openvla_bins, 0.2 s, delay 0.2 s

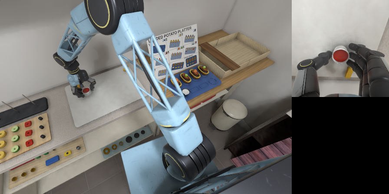R -403 -46 906, 0 57 82, -88 39 -26, 48, tips 0 -36 175, 30 32 177, 0 35 178, -30 32 178. Camera 761, 0 -57 -82

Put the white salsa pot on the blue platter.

129 124 122 128 128 128 55 128 129 128 128 127 128 128 127 128 128 127 128
